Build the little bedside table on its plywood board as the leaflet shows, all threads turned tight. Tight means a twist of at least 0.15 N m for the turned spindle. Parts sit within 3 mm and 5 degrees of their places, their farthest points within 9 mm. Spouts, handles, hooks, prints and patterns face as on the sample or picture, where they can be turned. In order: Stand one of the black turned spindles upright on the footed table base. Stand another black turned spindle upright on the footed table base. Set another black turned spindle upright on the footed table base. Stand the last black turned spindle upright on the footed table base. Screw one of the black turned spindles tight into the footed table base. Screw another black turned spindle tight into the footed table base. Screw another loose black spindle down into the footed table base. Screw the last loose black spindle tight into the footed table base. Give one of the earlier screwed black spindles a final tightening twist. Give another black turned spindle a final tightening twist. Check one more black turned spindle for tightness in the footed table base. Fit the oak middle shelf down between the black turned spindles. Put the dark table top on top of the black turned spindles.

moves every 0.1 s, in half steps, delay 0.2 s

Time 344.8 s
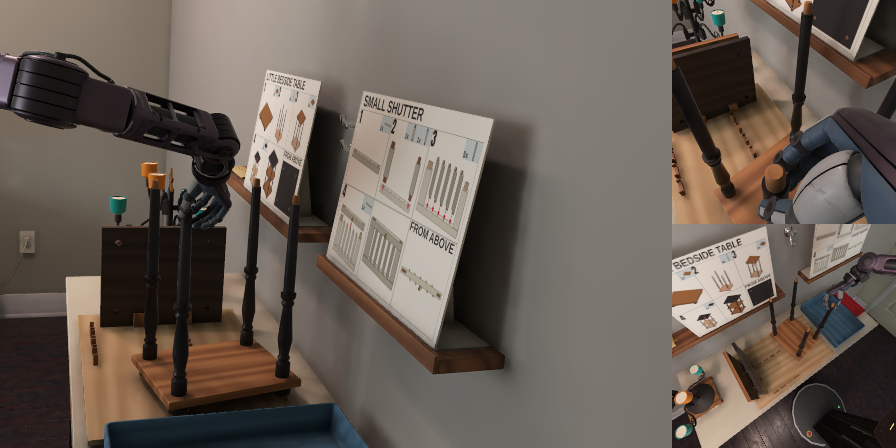C513 R439578569443580515550520584012t512528604i520550605m503554606r490547602l476548592e405524500

R498500501500508500500t507538477i499478490m501484493
R498500499499520502500t508540475i497478489m501483492e490490483
R498500499499530502500m501483492
R501500498498534499500
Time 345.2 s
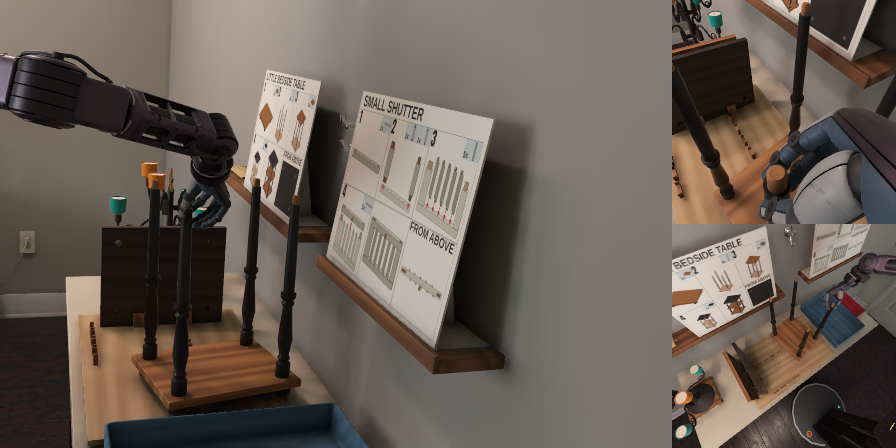C513 R439578569443580517553520583011t511528604i520549605m502554606r490547602l476548592e405524500

R501502498498534499500t512539475m503481491r500499500
R501502498500534500500
R501502498499532502500
R502502499499524502500
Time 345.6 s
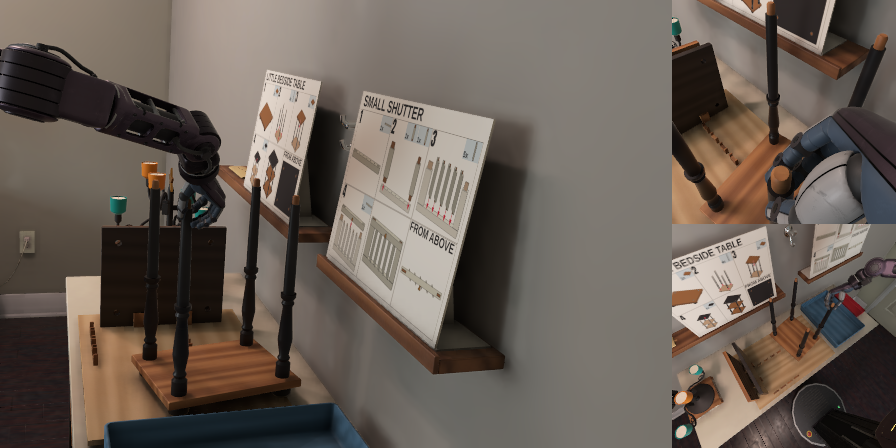C513 R439578569448581528569520570010t508529603i519549605m501556606r490547603l476548592e402521495

R501500502500496500500
Rt515537476m503479490r500498499
hold
hold
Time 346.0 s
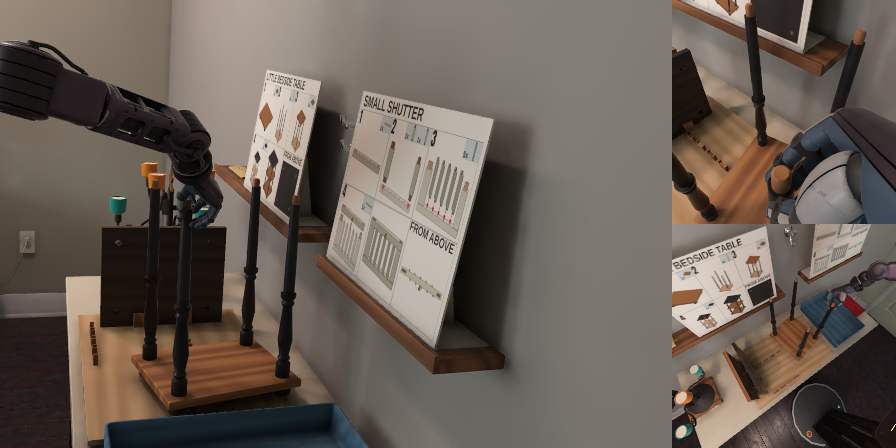C513 R439578569451581532574519565010t507530603i519549605m500556606r489547603l476548592e400521492

hold
R499500502499510502500t515537476i498478488r500501500
R499500502499518502500
R500500500498522501500
R500500500498522501500m506479490
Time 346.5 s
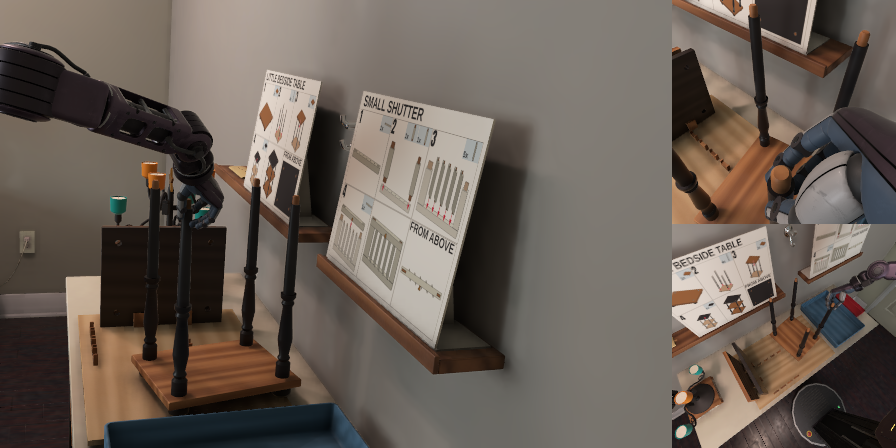C513 R439578569451580534575519564010t508529603i518549605m498555606r489546602l476548592e400521492

R500500500499522502500
R500500500501522502500
hold
R499500502500508500500i499479489m500480491r500499500
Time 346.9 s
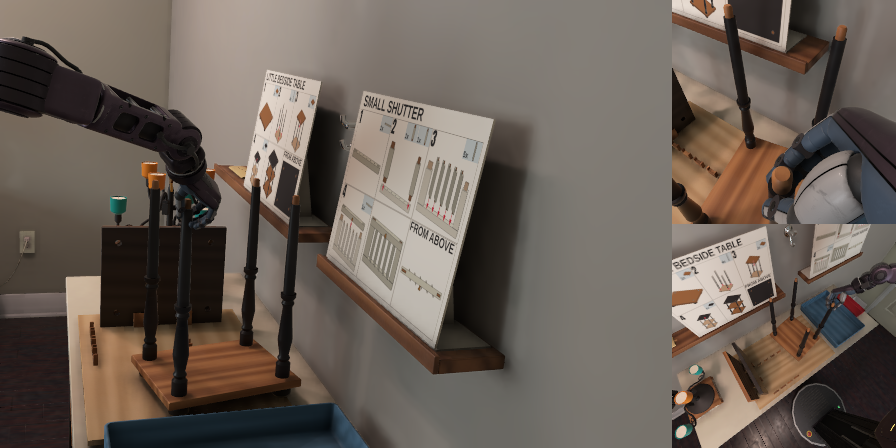C513 R439578569456581539583519553011t510529603i518549605m504556606r489547602l476548592e398519490

hold
hold
hold
Rt505521491i499490495m498490496
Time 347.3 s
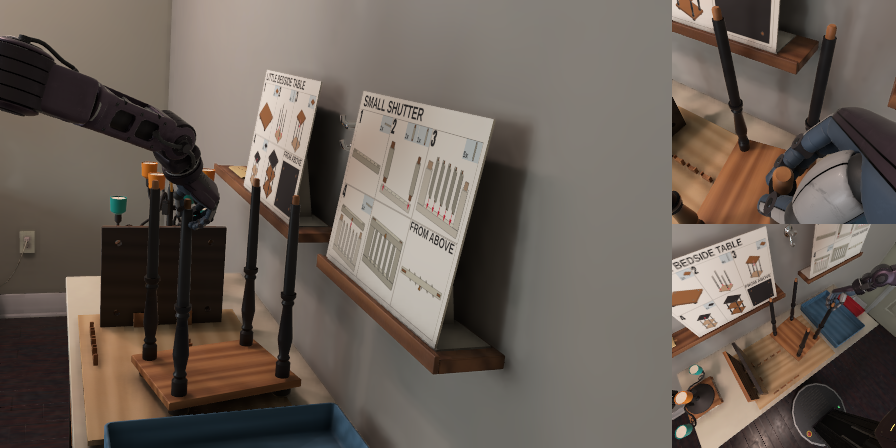C513 R439578570459581542585518549009t515529603i518548604m507554606r489547601l476548592e397519489

Rt499500500i500501500m499500500
Rt499498500i500503500m500502500r500503500l500502500
Rt499496500i500504500m501504500r500505500l500505500
R498498499499500502500t499489499i500511500m501510499r500512500l500516500
Rt499481500i500520500m499516499r500516501l500517500
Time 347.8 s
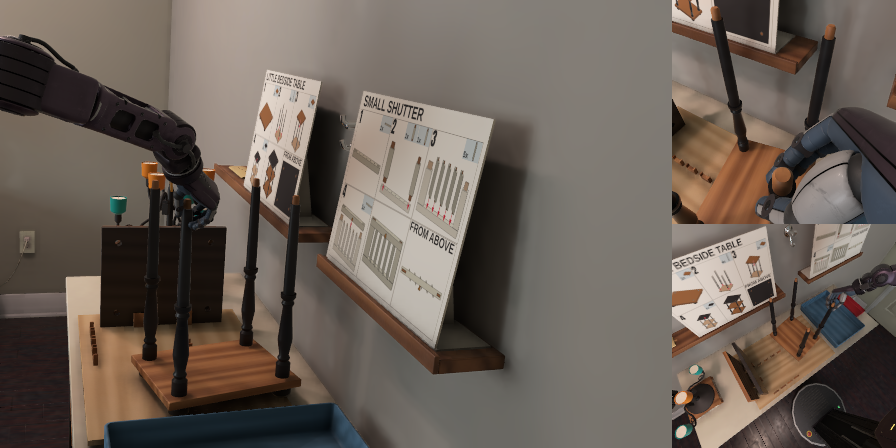C513 R439578569459581542585519549013t515527604i518550605m507556606r489547601l476548592e397519489

R498498501t499484500i499517500m497510499l500514500
Rt499492500i499509500m497504500r500512500l501509499
Rt499499500m497499500l501506499
Ri500499501
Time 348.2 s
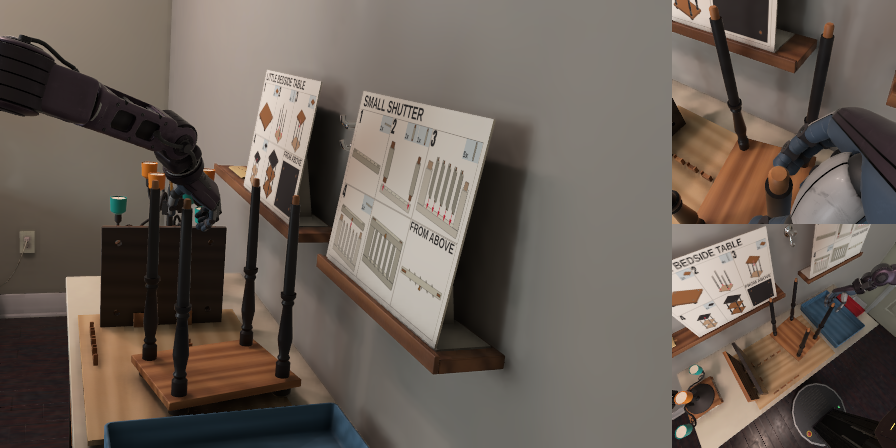C513 R439578569458581542585519549045t514511604i518567605m506570605r489562602l476565592e397519489

Rt500501501l500501500
hold
hold
R498510501502490501500t500499500i500501500l500501500
R499520502501478502500m500501501r501501500
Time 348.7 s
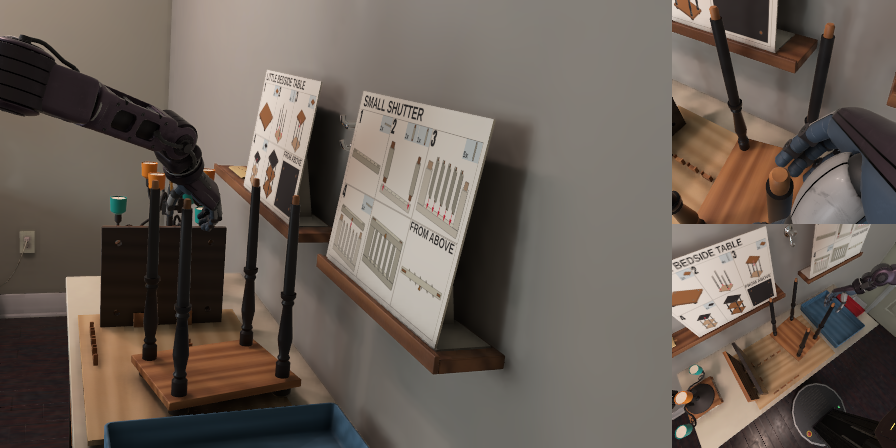C513 R439578569458581542585519549046t513510604i517569606m503569605r489569602l477571592e397519489

R501532502503468505500
R503538503505462505500t500498500i500502500m500502500r500502500l500501500
R501546502505458505500t500499500l500501500
R501550502503458503500
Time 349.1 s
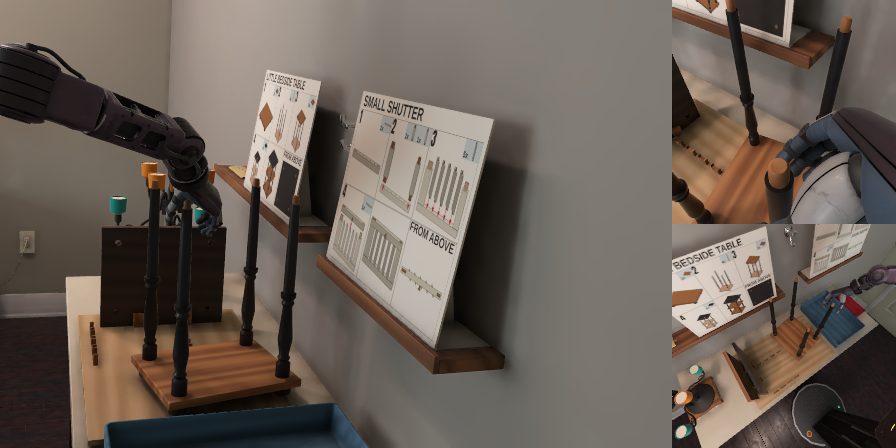C513 R439581569452579537578520559048t513509605i517569606m503570606r490570602l477572592e399522492

R499558502502458501500e529540554
R499566504500458500500
R498570506500458500500
R498570506500462500500t500501500i500501500r500499500l500499500
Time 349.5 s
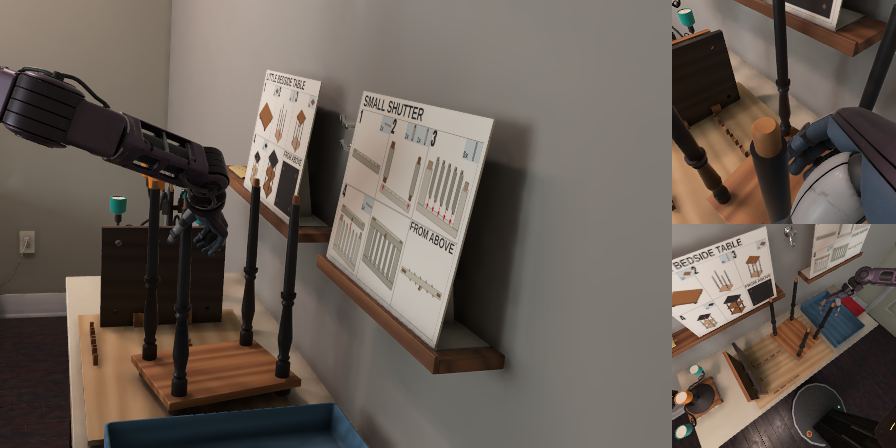C513 R440591569441577524558520579050t513508605i517571606m503571605r489571602l477573592e404530500

R497564503499472498500t500507500i500498500m500498500
R498562501499482498500t500502500i500497500m500497500r500497500l500498500
R496560501t501513499i500494500m500496500
R498558501t499500500i500497500r500497500l500498500
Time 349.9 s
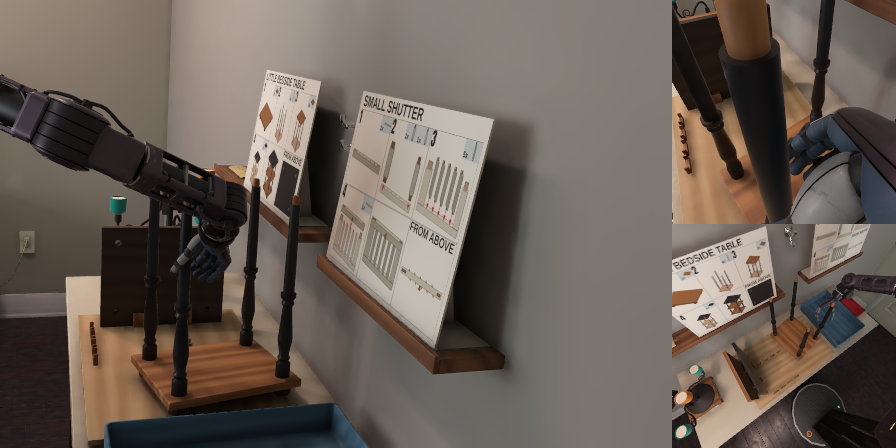C513 R440604569436577509537520591048t513510605i517571606m503571605r489571602l477572592e408540513

R498554501t500508499i500496499m500497499l500498500
R498548501t499495500i500500499m500499500
R498528501t500496500i500501500
R498512501
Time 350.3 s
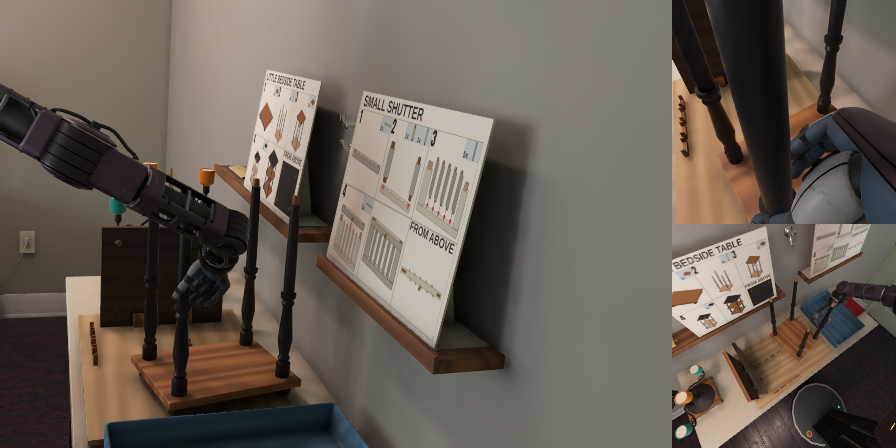C513 R440616569436577506534521592037t513516604i517566606m503567605r489568602l477569592e408548521

R498500501
hold
hold
hold
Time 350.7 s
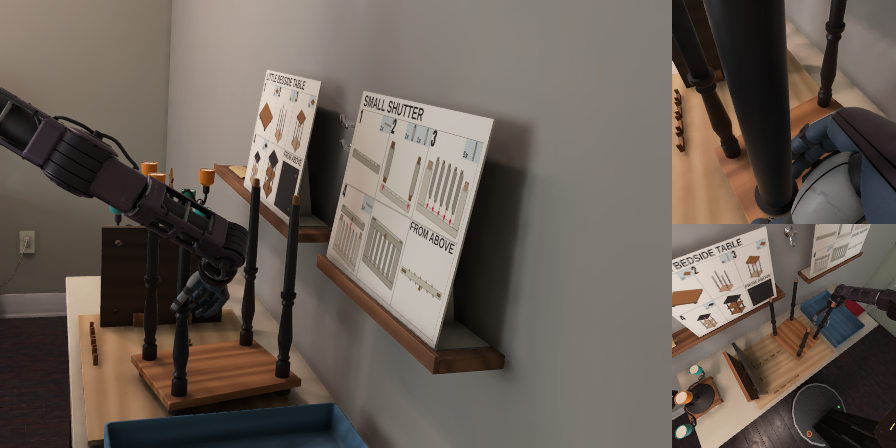C513 R439620569436577506534520592041t513513604i517567605m503566605r489567602l477569592e407551524

Rt500505500i500495500m500495500r500495500l500495500
hold
Rt500505500i500495500m500495500r500495500l500495500
Rt500504500i500494500m500495500r500495500l500495500
Rt500504500i500494500m500495500r500495500l500495500
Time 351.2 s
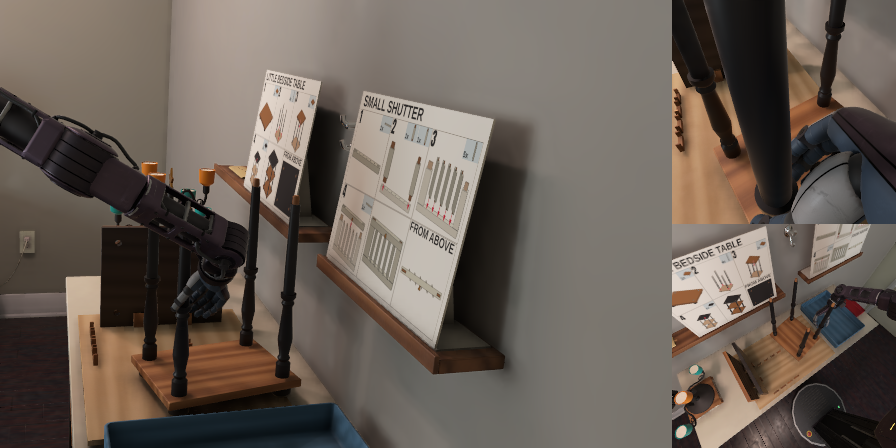C513 R440620569437577506534521592034t513516604i517563606m503562605r489563602l477564592e407551523

Rt500504500i500494500m500495500r500496500l500495500
Rt500499500i500498500m500499500r500494500l500494500
Rt501517495i500490497m500496498r500495500
Rt503533487i499482494m500492497
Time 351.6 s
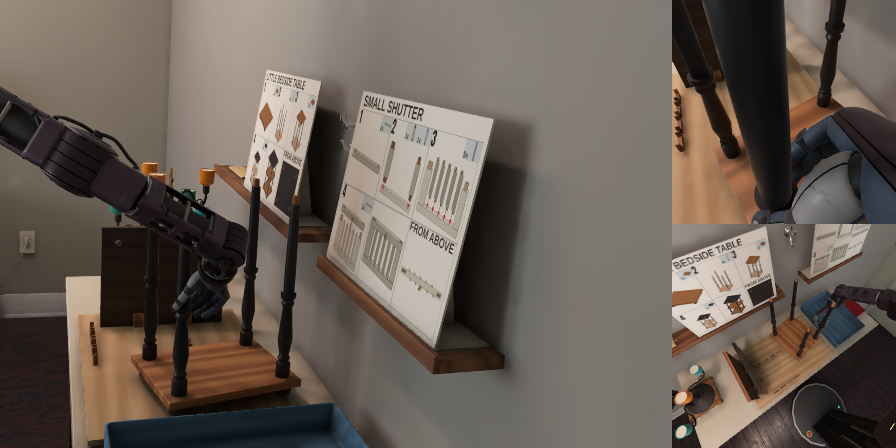C513 R440620569437577506534521592027t513518605i518559606m503558606r489558602l477558592e407551523

Rt506543477i499475490m501488495
Rt505541478m501488495
Rt505540478i500473489m501485494r500498500l500498500
Rt502535481i500472488m501484494
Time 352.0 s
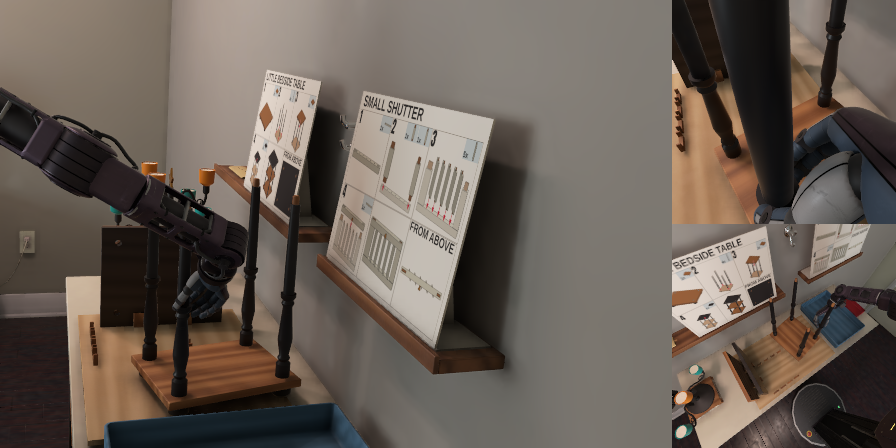C513 R439620569436577506534521592021t515525603i516558606m503558605r489553602l476555592e407551523

Ri501472488
hold
hold
R496500501
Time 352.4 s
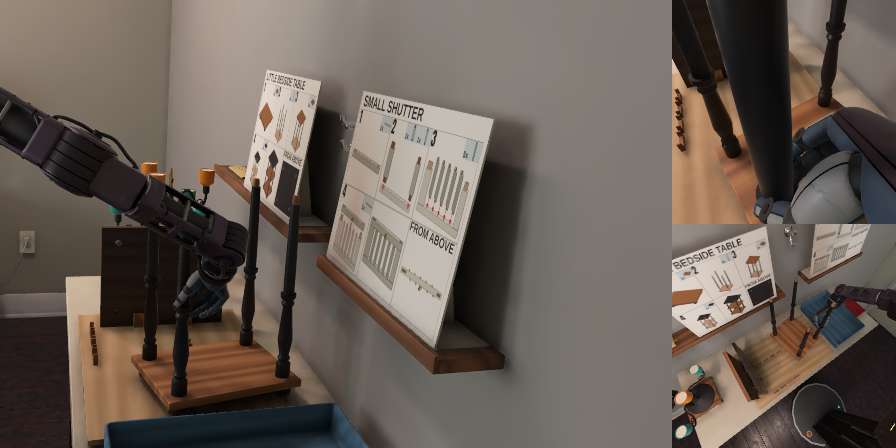C513 R439620569436577506534521592019t516526603i519557606m503558605r489551602l476553592e407551523

R494500500500502500500
R490500499
R486500498500504500500t500535481m501484493e498490477
R480502498500506500500e494488469
R474502497500508500500e495490465
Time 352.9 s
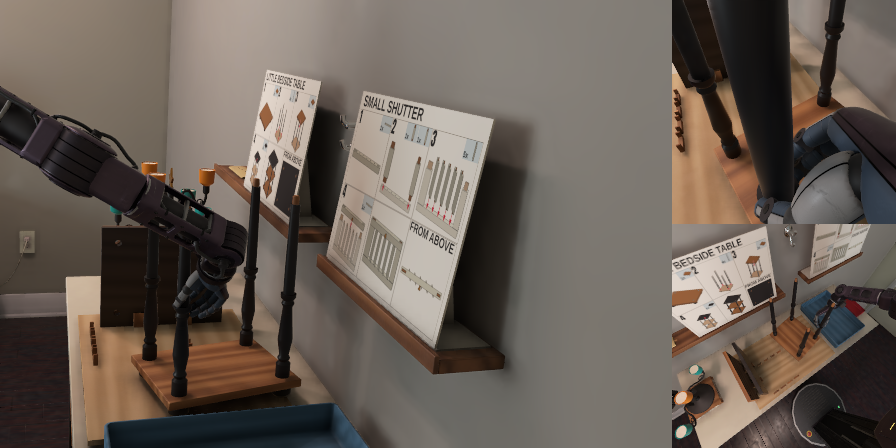C513 R439620569436577506535521591019t515526603i519557606m503558606r489551602l476553592e407550522

R469502498502508501500
R469502498502508501500
R469502500500506500500
R469502498500506500500
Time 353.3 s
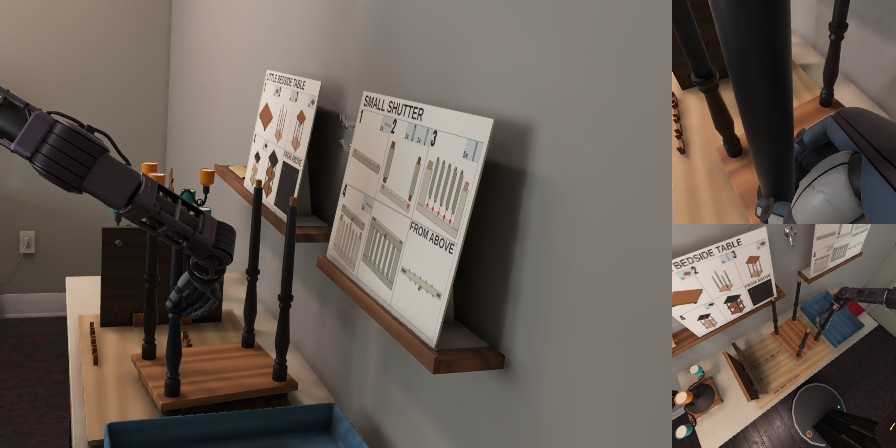C513 R436620568437577510540521589019t515526603i518557605m502558605r489551602l476553592e407548516

R469502498500508500500
R469502498502508501500
R469500498502506501500
R471500498502506501500t499535481m502483492r500499500
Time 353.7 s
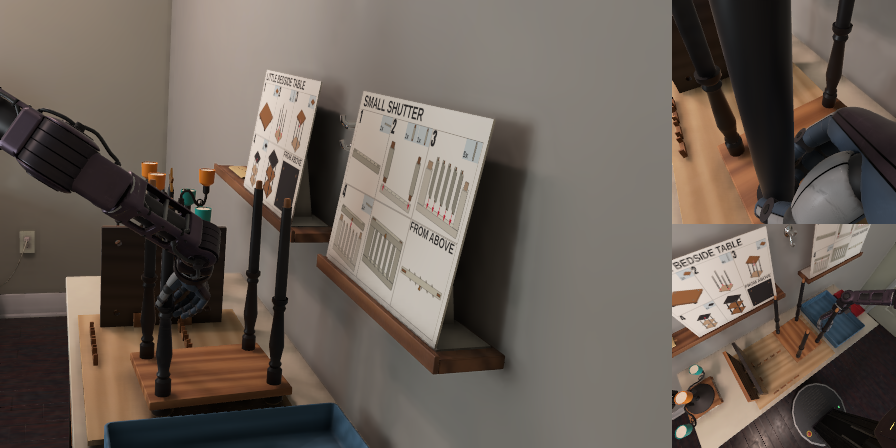C513 R431620567438577513545521587019t515526603i518557605m502558605r489551602l476553592e405546509

R475500499500504500500r501494498
R479500500500504500500
R483500501
R484500500
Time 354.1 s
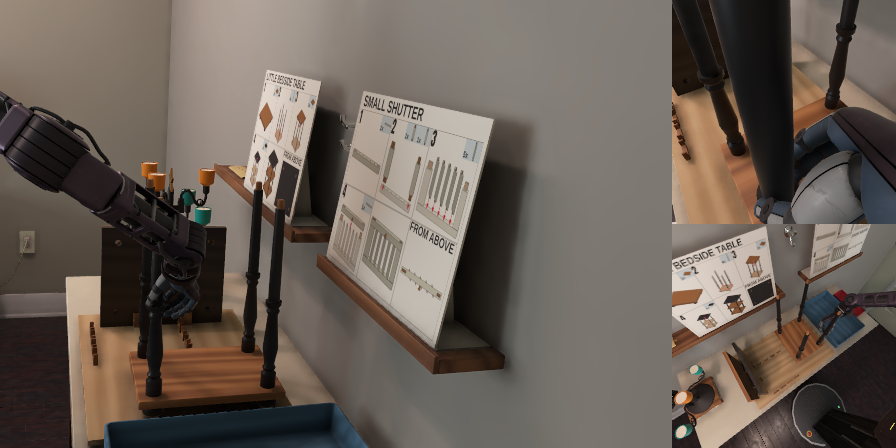C513 R428620567439577516548521585019t515526603i518557605m503558605r490550601l476553592e403545504

hold
Rt497535481r500498500
hold
hold
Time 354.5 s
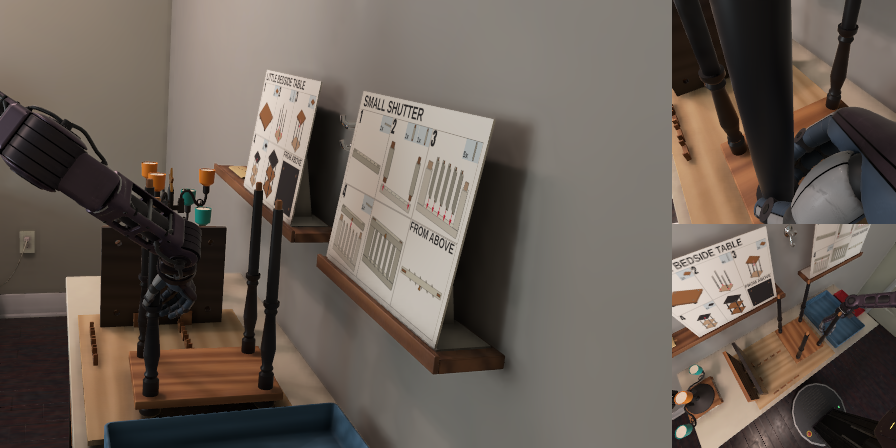C513 R426620567439577517549521584019t515526603i518557605m503558605r490548601l476553592e402544503

R491502502500504500500
R491500502502510501500
R492500500502512501500t497535481r501500500
R492502500502512501500
R491502502500512500500r500498500
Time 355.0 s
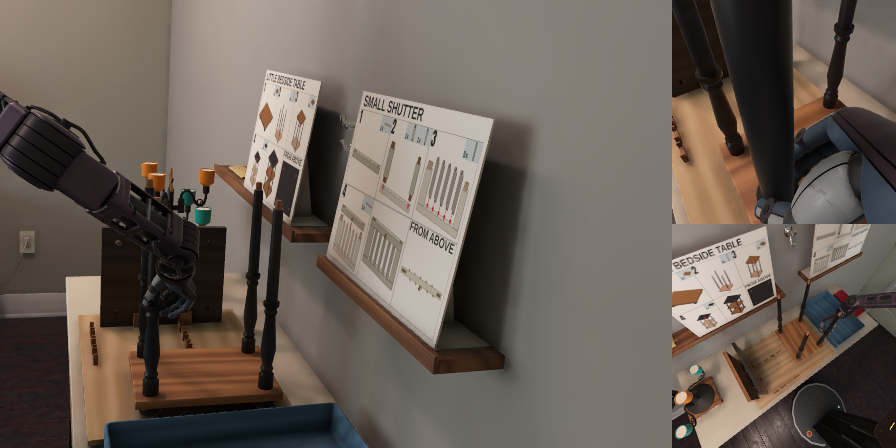C513 R426620567440577519552521583019t515526603i518557605m503558605r490548601l476553592e402544502

R491502502500512500500
R491502502502512501500
R492502500502512501500t498534482r501496499
R494502500502514501500
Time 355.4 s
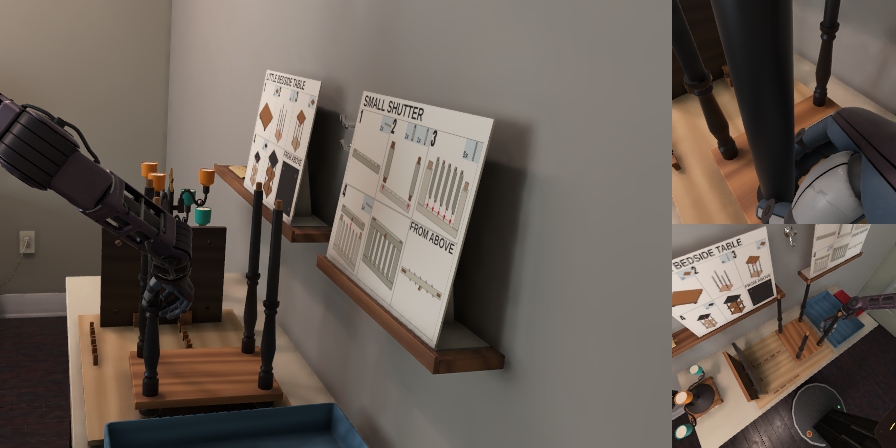C513 R426620567441577524559521578019t514526603i519557605m504558606r489549601l476553592e401543500

R494504500500514500500
R494502500502510501500
R494502500502506499500
R493504502502506499500m500481490
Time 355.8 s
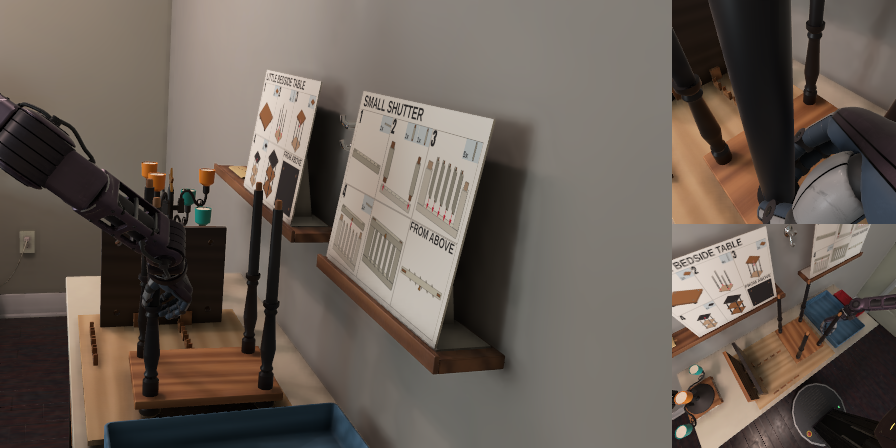C513 R426620567443577528565521573019t513526603i519556605m504559606r490550602l476553592e400543498

R493504502502506499500
R494504500502506501500
R494504500502506501500
R494504500502506501500
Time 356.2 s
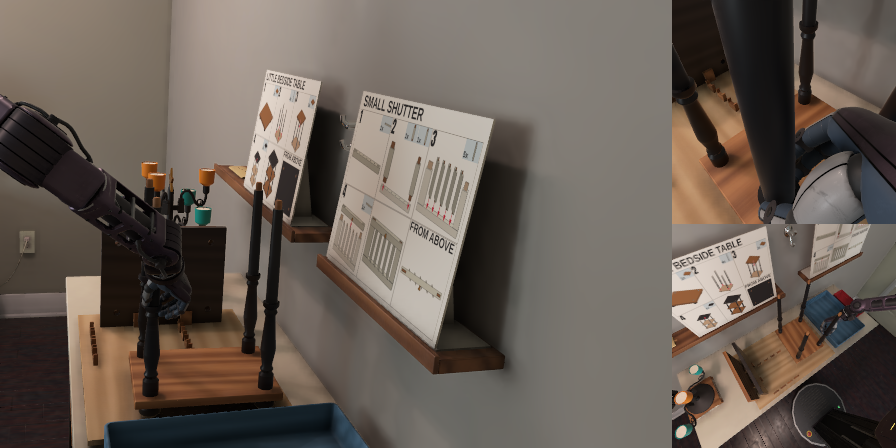C513 R426619567444577530567521571019t512526603i519556605m502559606r489550602l476553592e399542497

R494504500502506499500
R494504500501506498500
R494504500501506498500t501533483m502480489r501494498
R494504500502506501500
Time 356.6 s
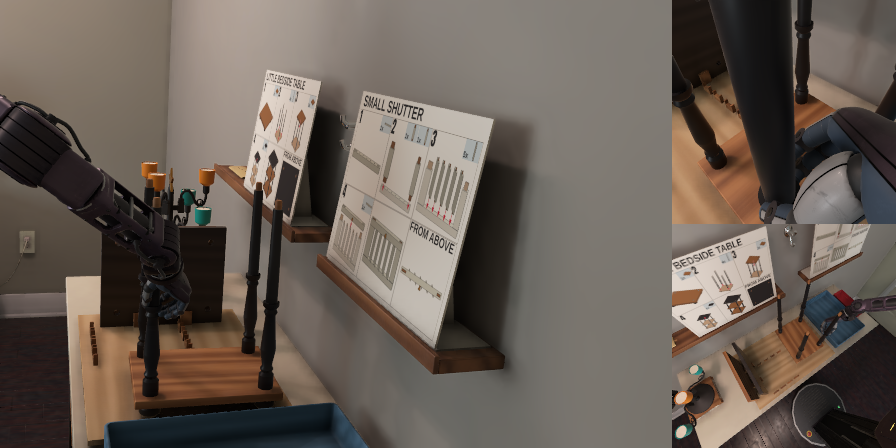C513 R426619567445577532569521569019t511526603i519556605m502559606r489551602l476553592e399542496

R494504500502506501500
R494504500502506499500
R494504500502506499500
R494506500502506499500
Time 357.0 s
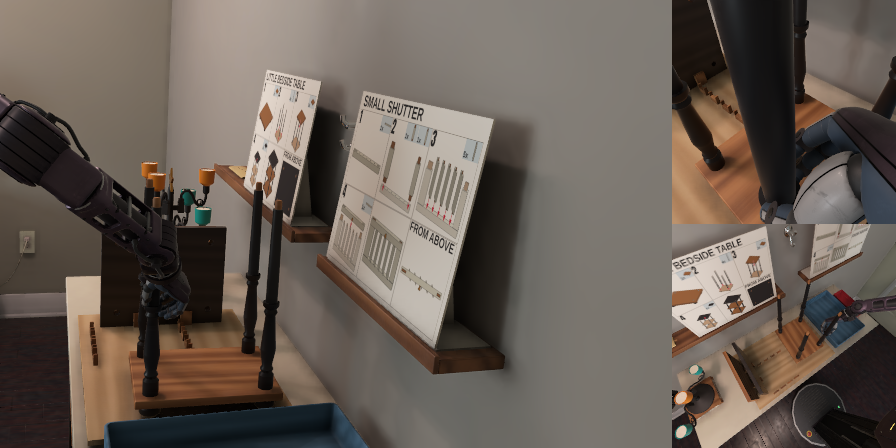C513 R426619567445577533571522567019t511526603i519556605m502559606r489551602l476553592e399542496

R494506500502506499500t503533483m502479489
R494506500501506498500
R494506500500508500500
R494506500500510500500t505536482i497473488m502476488l501497500e499494496
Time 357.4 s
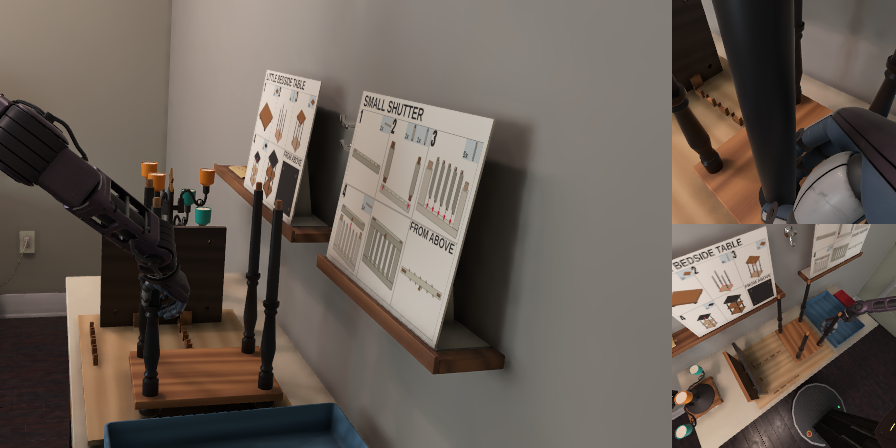C513 R426619567447577535573521565019t510526603i519555605m502559606r489551602l476553592e398542495

R494508498500512500500t506536482i497478490r501494498e499494496
R494508498500514500500
R494508498500514500500t508536482m505475487l500499500
R494508498500514500500
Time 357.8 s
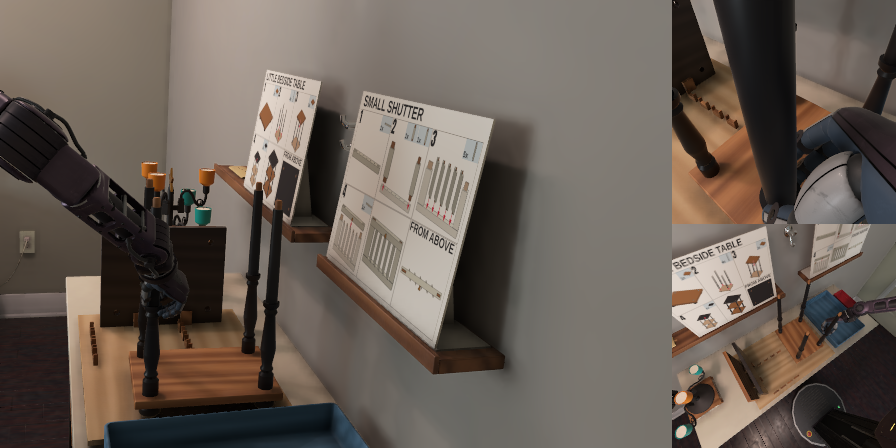C513 R426619567449577538576521561016t509526603i519551605m499558606r489550602l477551592e399540495

R499500502500500500500
R499500502
hold
hold
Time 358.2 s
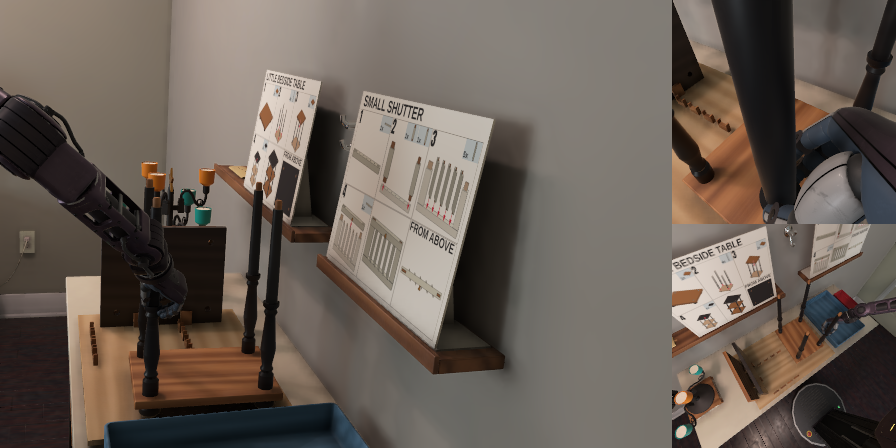C513 R426619567450577541579521557016t509526603i520551605m501559606r490551602l477550592e398539494

Rt509536482i497478489m503475487
hold
R498500501501504498500
R498500499500508500500t511537481m504475486
R498500499500512500500
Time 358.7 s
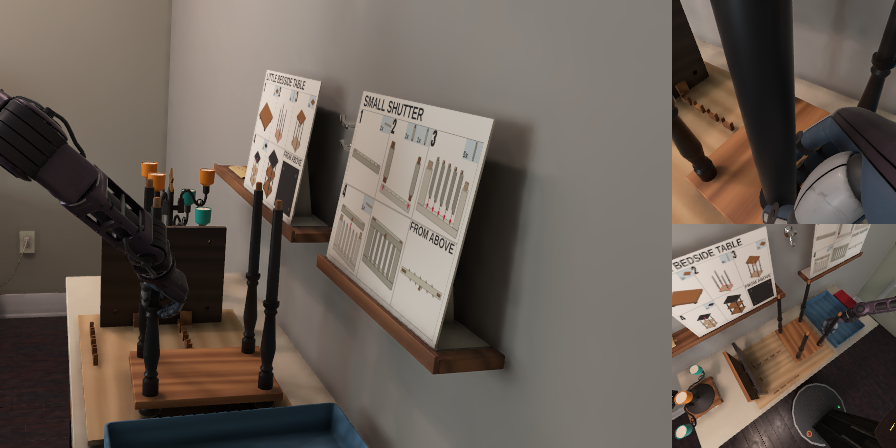C513 R426619567450577540578521559016t508526603i519551605m500559606r489550602l477550592e398540494

R498500499500514500500
R498500499501512498500t512537481m500475487
Rm498476488
hold
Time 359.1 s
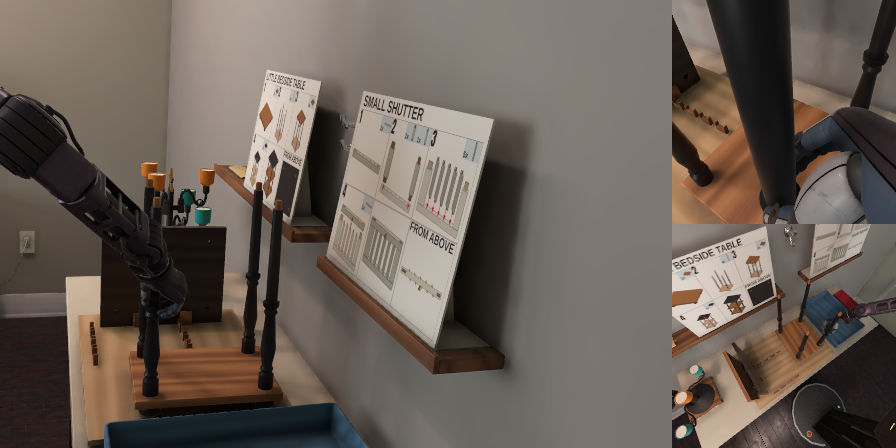C513 R426619567452576543582521554017t508525603i519550605m507560606r489550602l477550592e398539494

Rt514537480m495477489r501493497
hold
Rt511528488i498484493m497484494r501495498
Rt504509498i500495498m506493498r500498500
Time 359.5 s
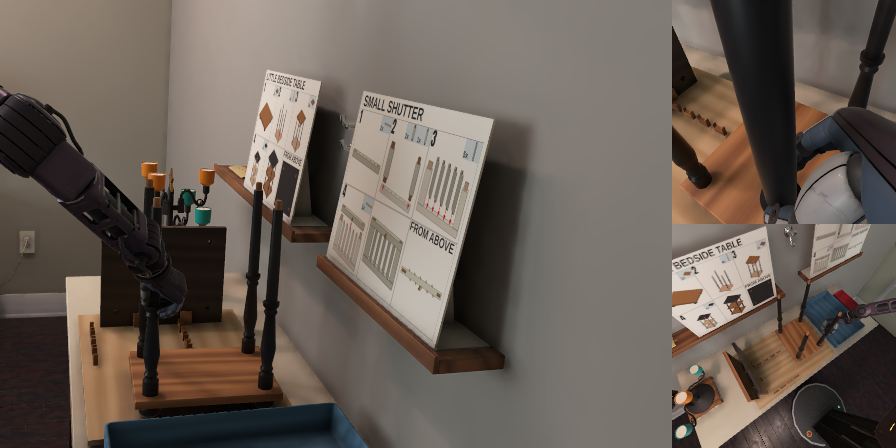C513 R426619567453576544582520553017t507525603i518550605m505560606r489551602l477550592e398538494

Rt500499500i500501500m509500500r500501500l500501500
R498502501498502499500t500496500i500503500m506501499r500504500l500504500
Rt500494500i500507500m503504499r500505499l500507500
R498502501t502482501i500520500m500515499r500517500l500517501
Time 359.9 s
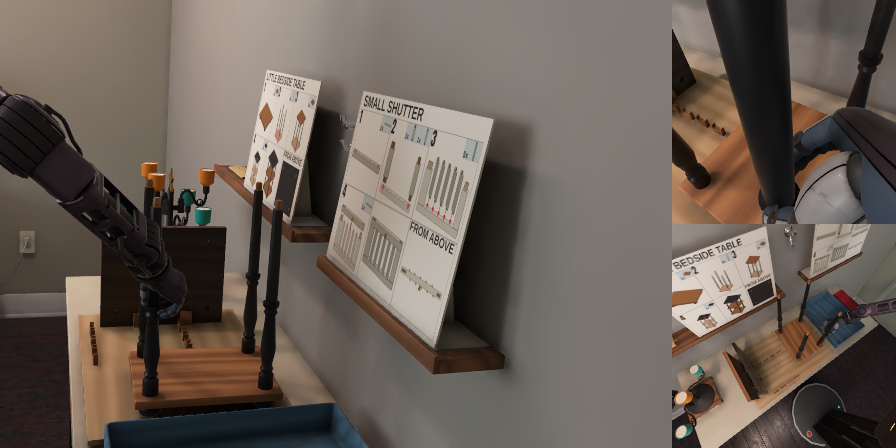C513 R426619567453576544583520552020t508524603i519552605m508561606r489551602l477550592e398538493

Rt504481501i500523500m496515499r501514500l500515500
Rt504489501i499525500m496507500r500513500l501511499
Rt502498500i498507499m496497500r500505500l500507499
Rt501503500i498497500m497494500
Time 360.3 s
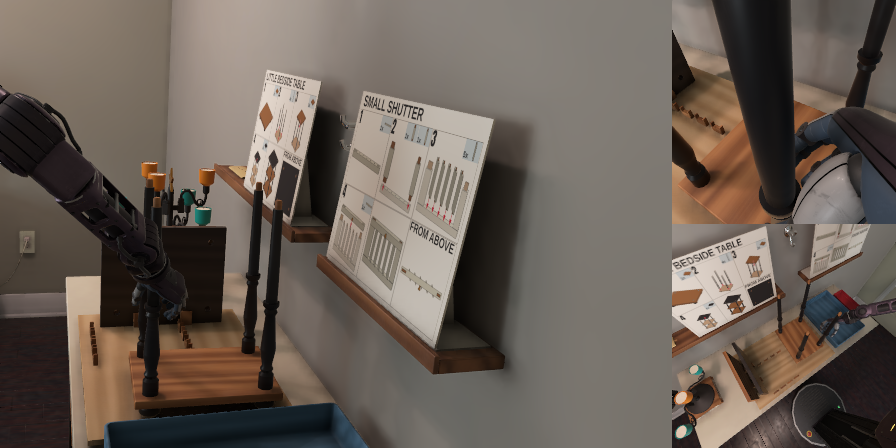C513 R426619567453577544583521552053t511507604i519571605m508575605r489567602l477566592e398538493

Ri499494501
Rm498498500
Ri500498500
hold
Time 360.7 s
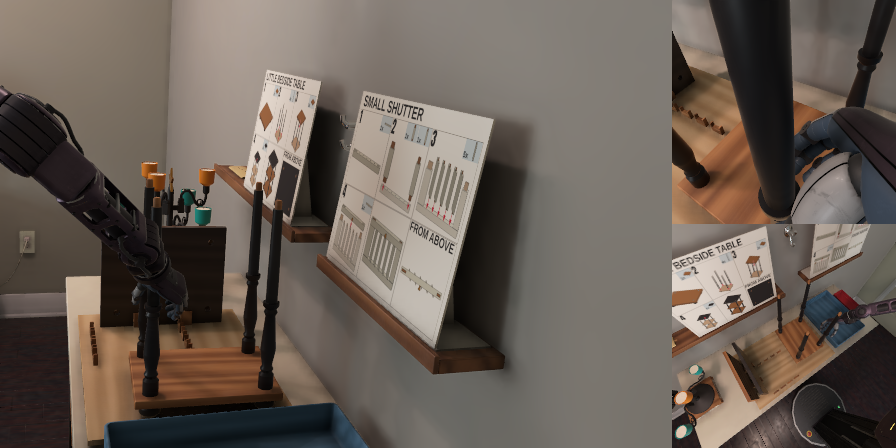C513 R426619567453577544583521552049t512509604i517571605m504570605r489570602l477572592e398538494

hold
R498494501
R498468501
R498436501
R497402503
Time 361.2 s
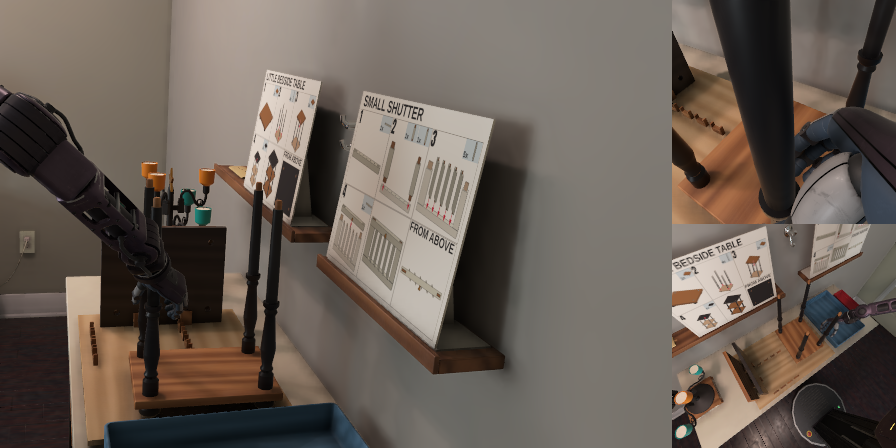C513 R426618567453577544583521552048t512509604i517570605m503569605r489570602l477572592e398538494

R497384503
R497374503e475440464
R497372503e466460459
R498372501
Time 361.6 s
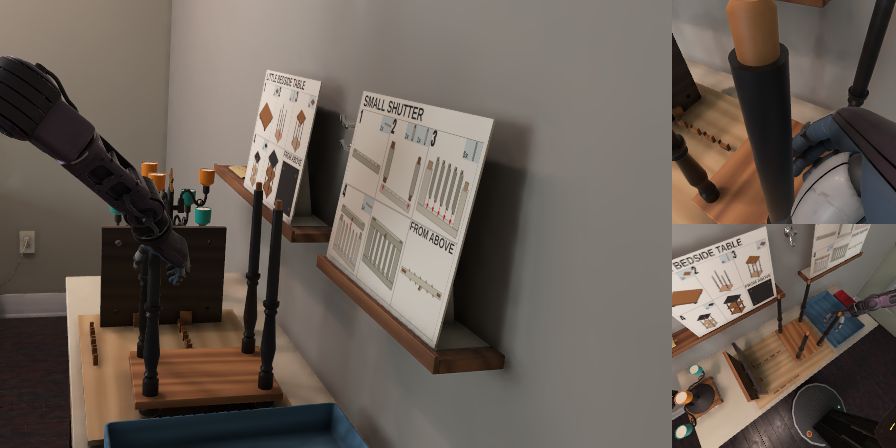C513 R426599567454577544583520552048t512509604i517570605m503569605r489570602l477572592e398526490

R498374501
R497374503
R503378505500500500500
R530396512500502500500
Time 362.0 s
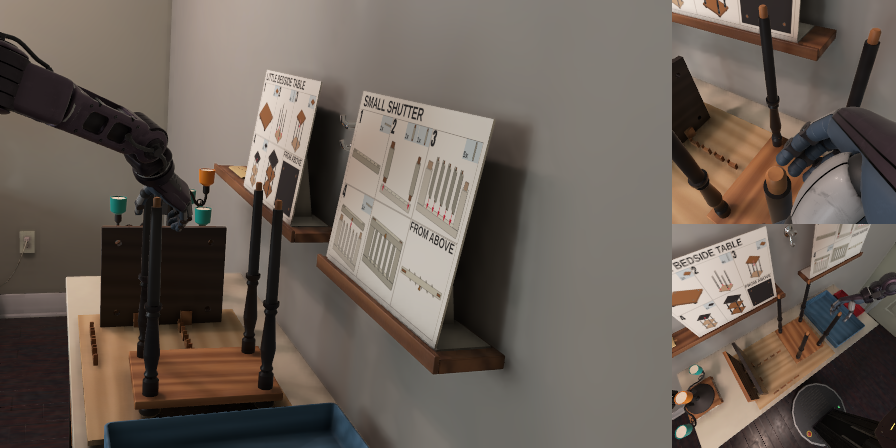C513 R426575567454577544583520552048t512509604i517570605m503569605r489570602l477572592e392518483

R562420522498506499500e527466530
R593450532498510499500e547466555
R608474538496512499500
R615494541496514499500
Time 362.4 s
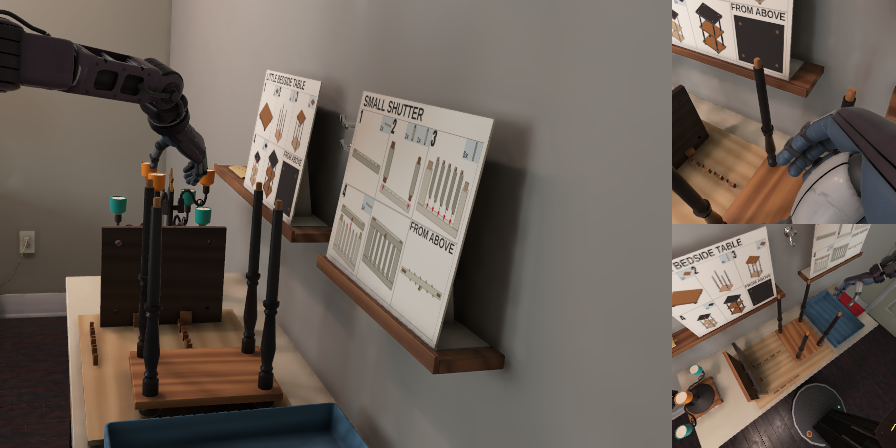C513 R434556569455577545585521549048t512509604i517570605m503569605r489570602l477572592e392512484

R614510538497514497500t500501500i500499500r500498500l500498500
R604524535497514497500t501508500i500496500m500498500
R593532530497512497500t500505500i500495500m500495500r500495500l500495500
R586540528497512497500t501510499i500495500m500497499e538528579
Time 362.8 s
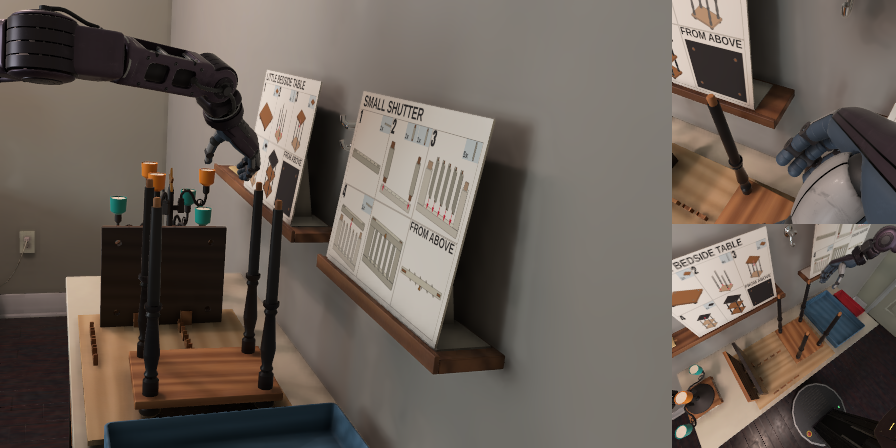C513 R457555576459579547589521541047t512510604i517569605m503569605r489569602l477571592e403509499

R580544527499512498500t501522495i500488498m500493498r500495500l500496500e533528582
R566542523499510498500t500505500i500497500m500498500r500497500e528532577
R549534518t501516496i500490498m500493499
R524520509499504498500t499488502i500504501m500500501
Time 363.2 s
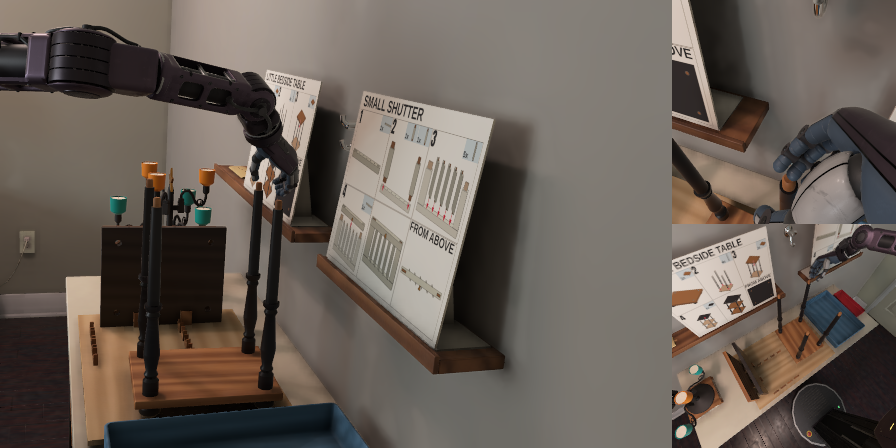C513 R474562582463579548591521535023t513526602i517559604m503563604r489564602l477566592e411514515

hold
R498500499
hold
hold
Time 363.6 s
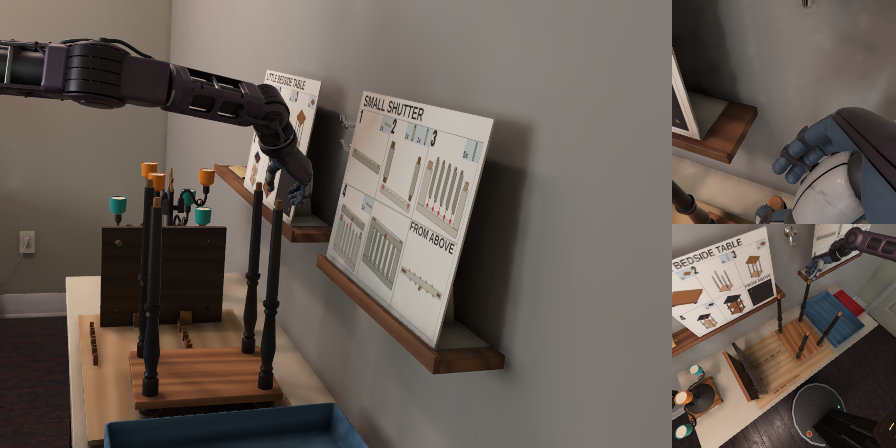C513 R479566583465580549592521533030t513519604i517561605m503562605r489563602l477565592e413518523

hold
R497528503t500501500r500499500l500498500
R495552503t501508499i500497500m500498500r500498500l500497500
R494564500t500502500i500498500
